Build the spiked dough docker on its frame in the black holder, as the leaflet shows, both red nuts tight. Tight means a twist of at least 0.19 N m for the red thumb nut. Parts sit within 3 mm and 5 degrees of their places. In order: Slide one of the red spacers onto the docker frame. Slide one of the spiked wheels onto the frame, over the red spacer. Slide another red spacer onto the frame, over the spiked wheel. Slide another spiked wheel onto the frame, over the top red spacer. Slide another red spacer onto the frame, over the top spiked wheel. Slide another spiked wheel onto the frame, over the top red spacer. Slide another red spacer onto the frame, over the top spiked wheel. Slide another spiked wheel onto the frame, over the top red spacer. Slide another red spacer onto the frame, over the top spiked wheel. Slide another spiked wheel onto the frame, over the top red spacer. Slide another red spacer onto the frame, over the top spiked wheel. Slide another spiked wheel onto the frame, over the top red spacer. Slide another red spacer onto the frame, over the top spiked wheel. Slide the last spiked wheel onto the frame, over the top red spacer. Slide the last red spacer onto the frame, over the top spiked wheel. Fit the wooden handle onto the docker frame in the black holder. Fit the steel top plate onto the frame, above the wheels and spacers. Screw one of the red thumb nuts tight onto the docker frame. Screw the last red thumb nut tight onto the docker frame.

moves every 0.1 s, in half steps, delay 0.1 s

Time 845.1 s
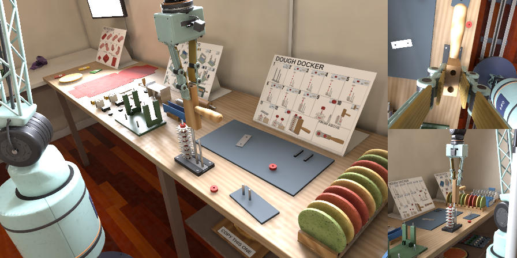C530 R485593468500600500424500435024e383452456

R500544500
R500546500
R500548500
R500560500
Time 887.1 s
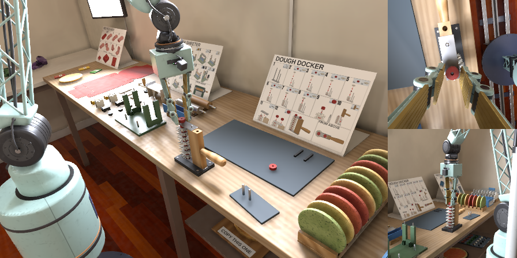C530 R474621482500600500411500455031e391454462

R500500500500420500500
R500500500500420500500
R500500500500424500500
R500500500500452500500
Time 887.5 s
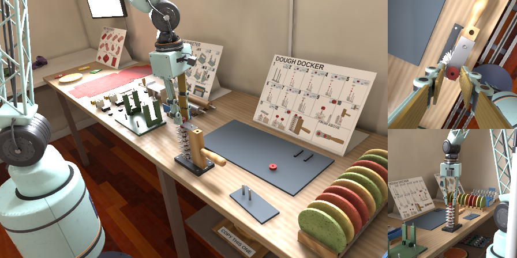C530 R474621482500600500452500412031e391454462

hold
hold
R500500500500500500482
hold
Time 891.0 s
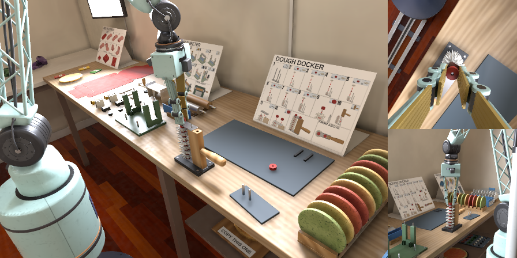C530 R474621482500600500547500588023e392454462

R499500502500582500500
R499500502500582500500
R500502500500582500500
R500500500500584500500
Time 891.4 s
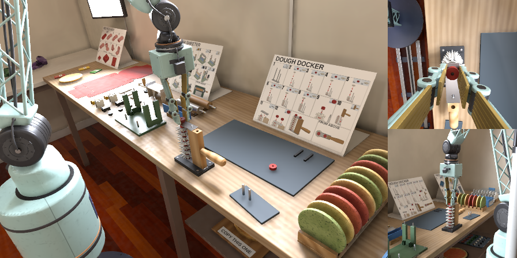C530 R474621482500600500590500544023e391454462

R500500500500582500500
R499500502500582500500
R499500502500582500500
R499500502500582500500
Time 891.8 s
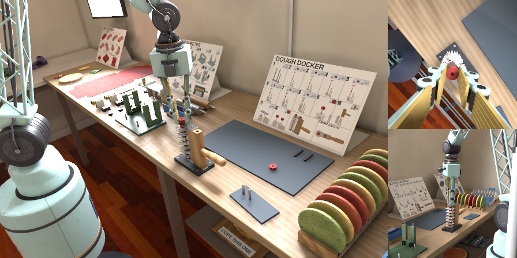C530 R474621482500600500599500483023e392454462

R500500500500582500500
R500500500500582500500
R500500500500578500500
R499500502500558500500
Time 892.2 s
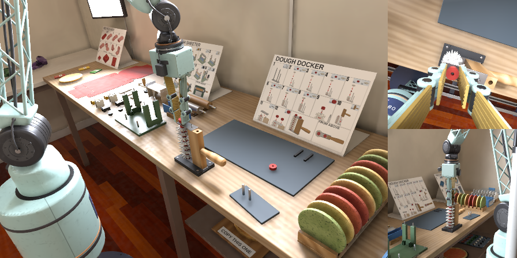C530 R474621482500600500570500429023e392454462

R500500500500534500510
R500500500500516500508
hold
hold
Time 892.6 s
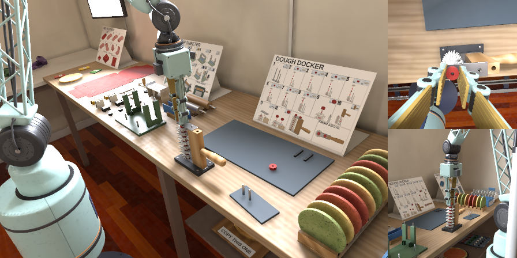C530 R474621482500600500546500411025e392454462

hold
hold
R500500500500464500500
R500500500500430500500
R500500500500416500500
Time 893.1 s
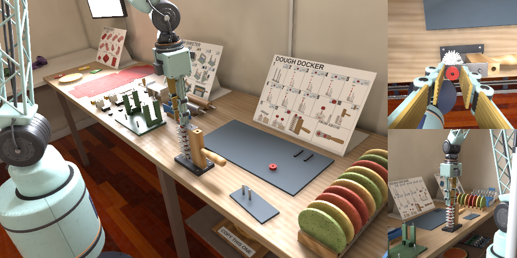C530 R474621482500600500554500416031e392454462

R500500500500416500500
R500500500500416500500
R500500500500418500500
R500500500500418500500
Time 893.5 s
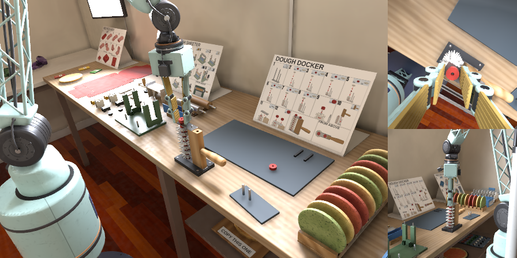C530 R474621482500600500593500464031e391454462

R500500500500416500500
R500500500500416500500
R500500500500416500500
R500500500500418500500
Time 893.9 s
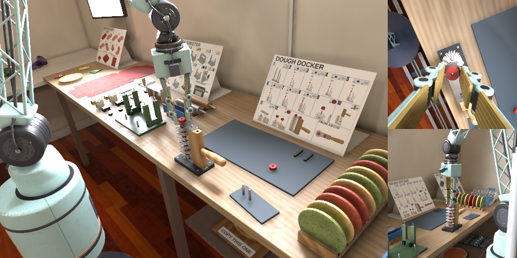C530 R474621482500600500597500526031e391454462

R500500500500418500500
R500500500500416500500
R500500500499416502500
R500500500499418502500
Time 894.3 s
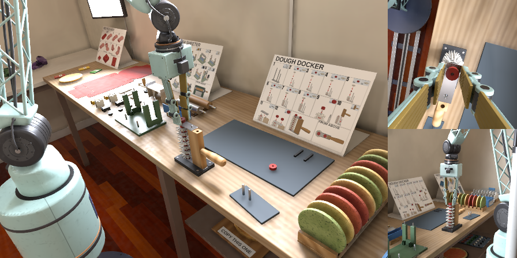C530 R474621482500600500563500578031e391454462

R500502500500416500500
R500500500500416500500
R500500500500416500500
R500500500500418500500
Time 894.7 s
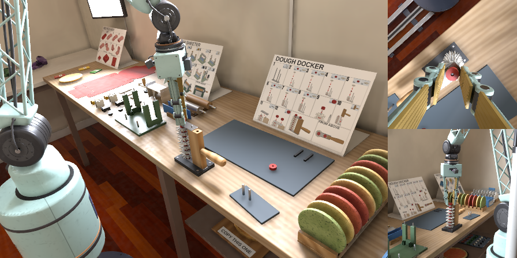C530 R474621482500600500505500600031e392454462

R500500500502418501500
R500500500500418500500
R500500500500416500500
R500500500500416500500
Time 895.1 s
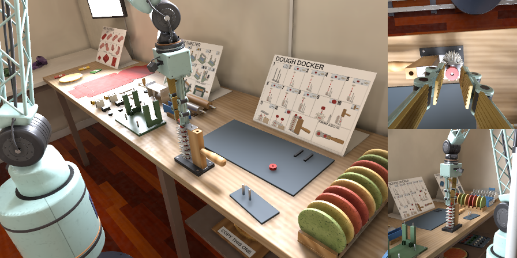C530 R474621482500600500446500584031e392454462

R500500500500416500500
R500500500500416500500
R500500500500418500500
R500500500500418500500
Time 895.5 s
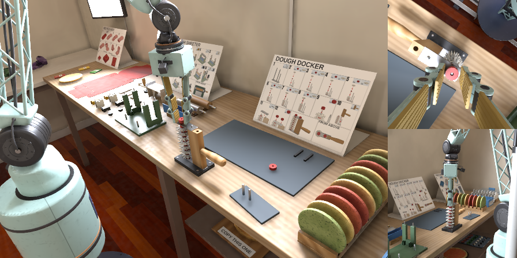C530 R474621482500600500407500535031e392454462

R500500500500416500500
R500500500500416500500
R500500500500424500500
R500500500500452500500
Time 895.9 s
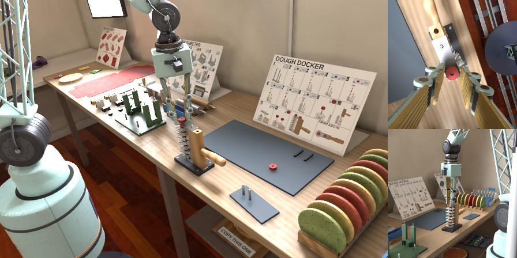C530 R474621482500600500404500474031e392454462

hold
hold
R500500500500502500482
hold
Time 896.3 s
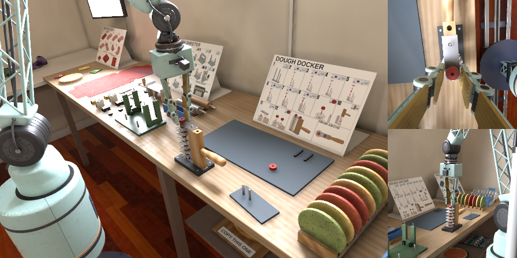C530 R474621482500600500411500454031e392454462

R500500500
hold
hold
hold
R500500500500516500500
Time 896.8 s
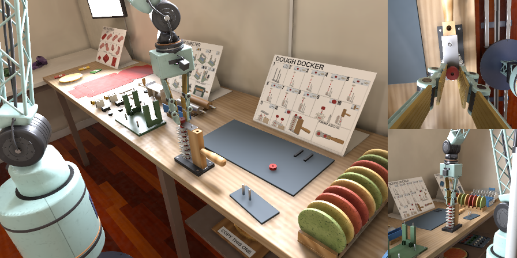C530 R474621482500600500411500454023e392454462

R500500500500536500500
R500500500500558500500
R500500500500574500500
R500500500500580500500
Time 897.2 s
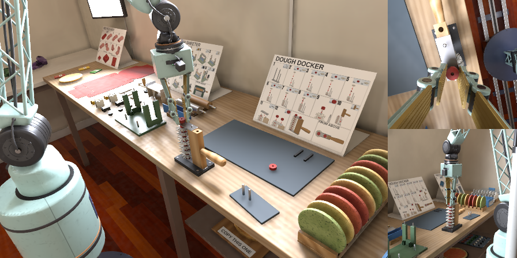C530 R474621482500600500403500478023e392454462

R500500500500582500500
R500500500500584500500
R500500500500584500500
R500500500500582500500
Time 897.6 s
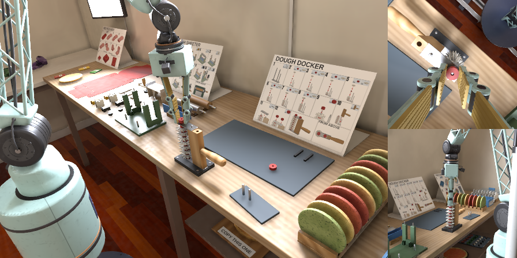C530 R474621482500600500408500538023e392454462

R500500500500582500500
R500500500500582500500
R500500500500582500500
R500500500500582500500
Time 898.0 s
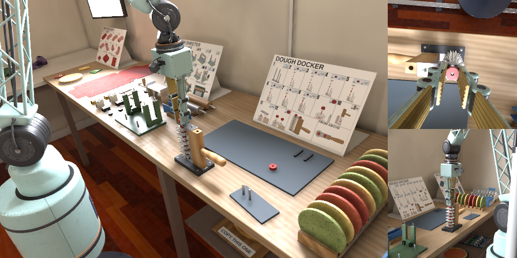C530 R474621482500600500447500585023e392454462

R500500500500582500500
R499500502500584500500
R499500502500584500500
R500500500500582500500
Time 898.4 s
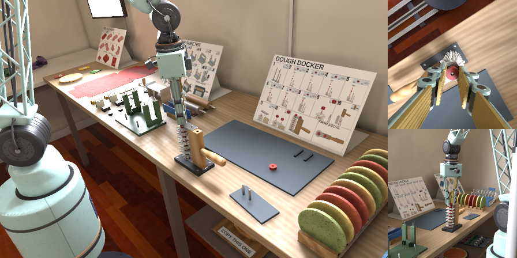C530 R474621482500600500507500600023e392454462

R500500500500584500500
R500500500500584500500
R499500502500582500500
R499500502500582500500
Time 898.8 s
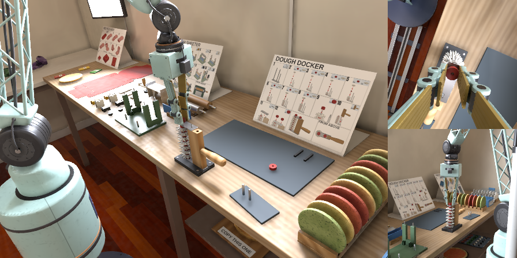C530 R474621482500600500564500577023e392454462

R499500502500584500500
R500500500500584500500
R500500500500580500500
R500500500500566500500
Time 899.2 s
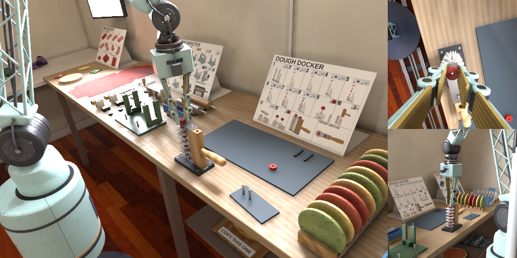C530 R474621482500600500597500525023e392454462

R499500502500550500500
R499500502500540500500
R499500502500534500500
R500500500500530500500
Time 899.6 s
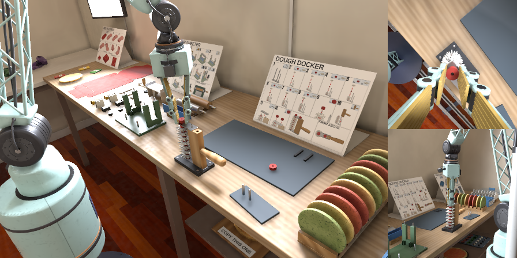C530 R474621482500600500599500484023e392454462

R500500500502526501500
hold
R499500502500506500500
hold
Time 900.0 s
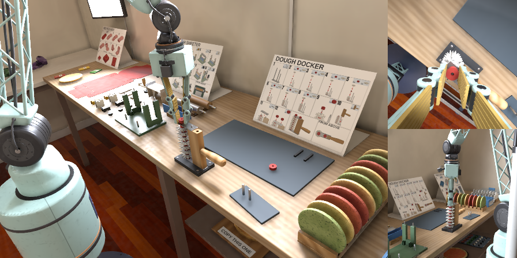C530 R474621482500600500595500469023e392454462

hold
R500500500500502500514
hold
hold
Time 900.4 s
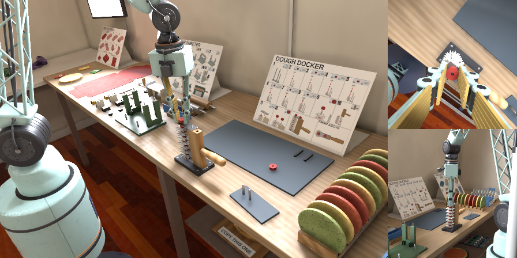C530 R474621482500600500595500468024e392454462

hold
R500496500
R504478498500492500500
R513458494500480500500
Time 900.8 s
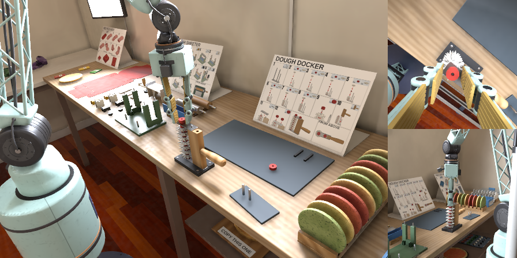C530 R474621482500600500595500468037e392454462

R536450486500456500500
R562456479500436500503
R575478473499428502500
R579498471499428502500
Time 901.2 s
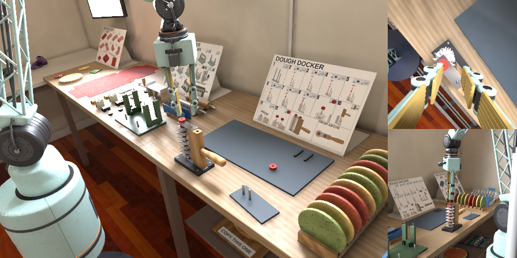C530 R481612479500600500600500497038e390454460

R582518471500428500500
R580528470499426497500
R580536470499426497500
R579540471498424496500
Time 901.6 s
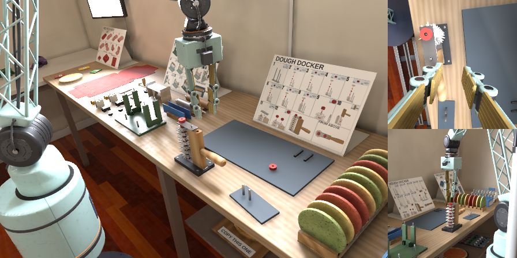C530 R498614473498600501587501549041e405458459

R577546472498424496500
R571548473499424494500
R571552473501426496500
R568554473501426496500
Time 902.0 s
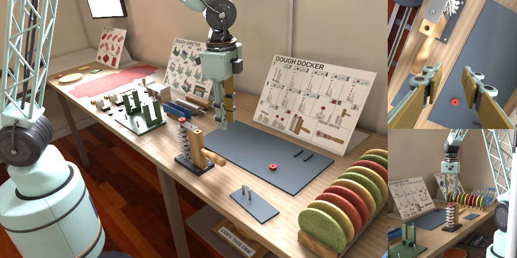C530 R514623467498600501547500588041e422466458

R570556475499426494500
R567558475499424494500
R564560476499426494500
R564560476499426494500
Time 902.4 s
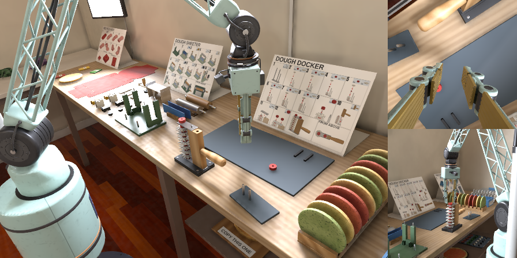C530 R528634461498600501493499600040e438475456

R563562477499426494500
R560562478501428496500
R552554480501444496500
R542542485499464494500
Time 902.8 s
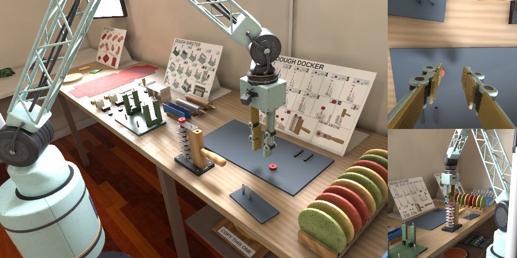C530 R541647456498600501442498582040e453486454

R526528491499482494500
R516518494
R508508496
R503502499
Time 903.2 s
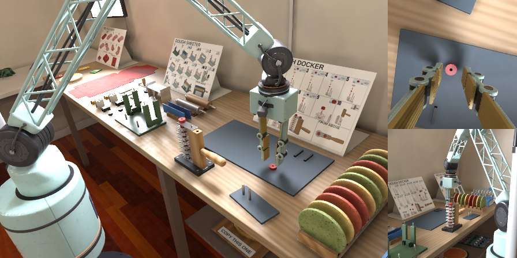C530 R548654454499600501429499570041e459492453

hold
hold
R500518500
R500534500
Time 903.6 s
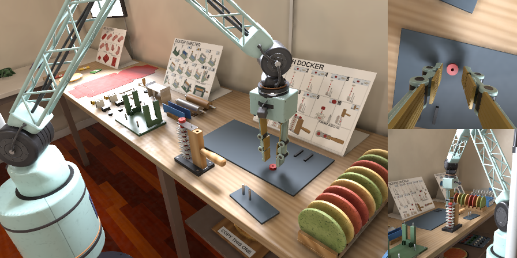C530 R548654454500600501429500571041e459491453

R502536501
R500522500
R500510500
R500506500
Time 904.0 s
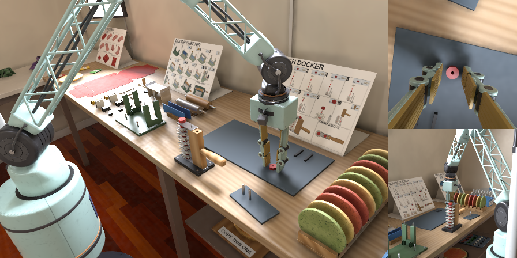C530 R548660454500600501429500571041e462494453

hold
R500500500499500502475
R500500500
R500502500500500500500
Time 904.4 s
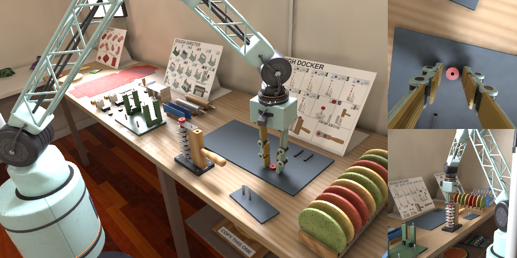C530 R548661454500600500429500571041e463495453

hold
hold
hold
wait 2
R491480503500492500500
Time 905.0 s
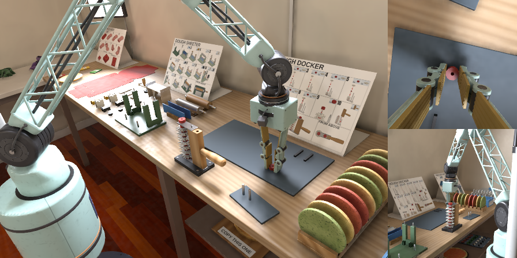C530 R548661454500600500429500571025e463495453

R477456506500478500500
R460434509500456500500
R451426513500438500500
R442422514499428502500
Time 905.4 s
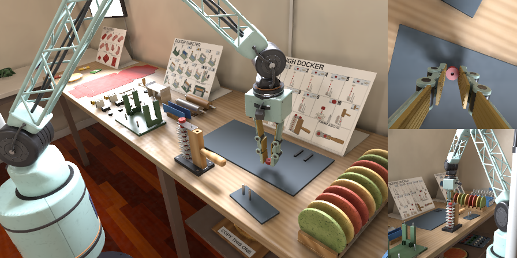C530 R544653455501600500418501557025e456488453

R438424517498426503500
R436428517499424504500
R433432518499424504500
R428436517499424504500
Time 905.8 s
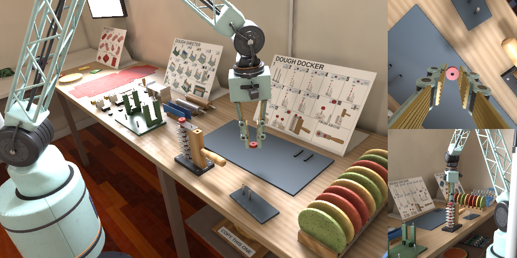C530 R531637458502600500400502506025e439476455

R425440519499424504500
R422444520499426504500
R419448520499424504500
R416458521498424506500
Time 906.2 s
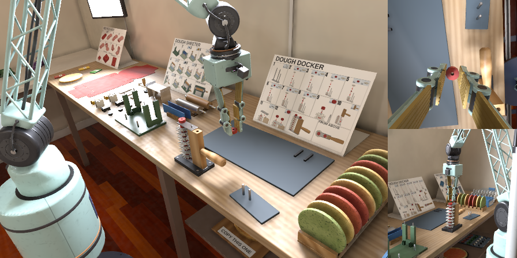C530 R515624463503600500412502452025e421465457

R411466522500426507500
R411478522501426506500
R411486522501430506500
R426496520499448504500
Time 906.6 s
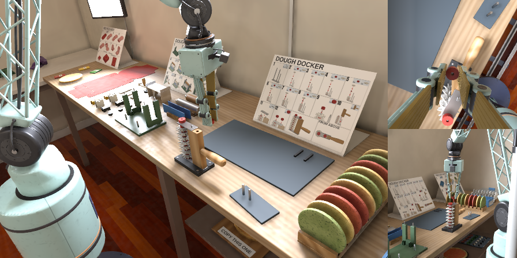C530 R497617467502600500452501413025e404458458

R445502514499468504500
R466504508501484506500
R478504504
hold
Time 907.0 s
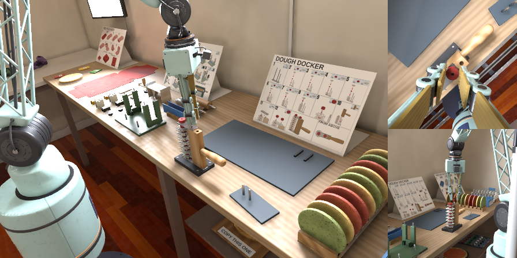C530 R484616471501600499477500403025e394455459

R497500501
hold
hold
R502504501
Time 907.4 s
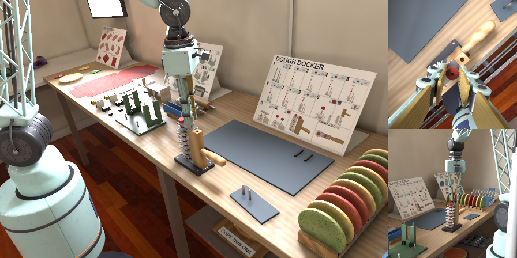C530 R483616471500600500478500403025e394455459

R502508501
R500510500498500499500
R498508499
R500508500
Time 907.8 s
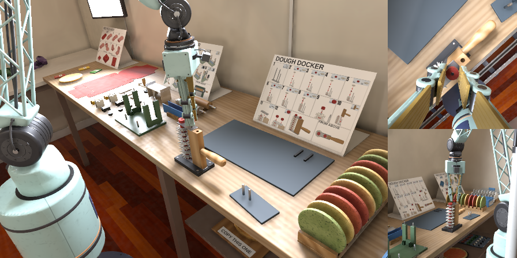C530 R483618471500600500478499403025e396455459

R500508500
R500510500
R500508500
R500506500
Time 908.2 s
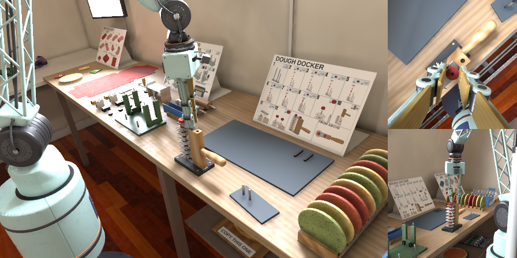C530 R483620471500600499478499403025e397455459

hold
hold
R500504500500534500500
R500504500500568500500
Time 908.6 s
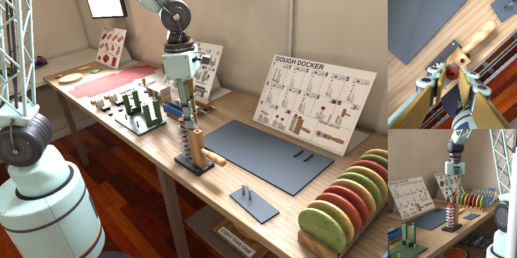C530 R483620471500600499475499403025e397455459

R500504500500582500500
R500504500500582500500
R500504500501584498500
R500504500501584498500
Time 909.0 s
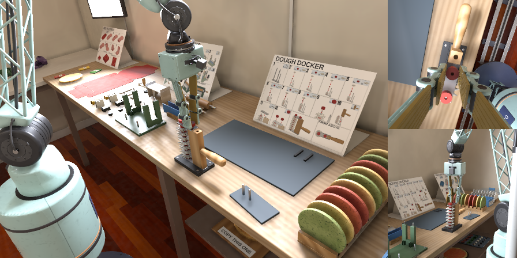C530 R483620471500600499425499434025e397456459

R499504502500584500500
R499502502500582500500
R500502500500582500500
R500502500501584498500
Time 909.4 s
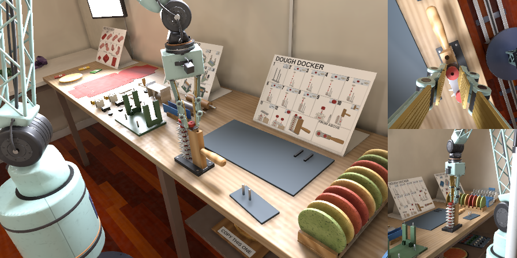C530 R483620471500600499401500490025e397456459

R500502500500584500500
R499502502498582499500
R499502502498582499500
R500502500499582497500
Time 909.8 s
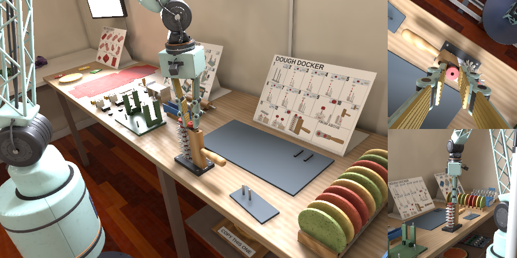C530 R483620471500600499413500550025e397456459

R500502500501582498500
R500502500501582498500
R500502500500582500500
R500502500500582500500
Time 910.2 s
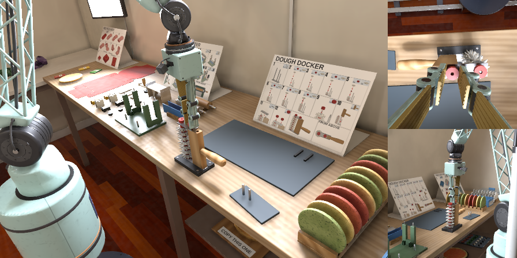C530 R483620471500600499458501591025e397455459

R500502500500582500500
R500502500498582499500
R500502500500582500500
R500502500500582500500
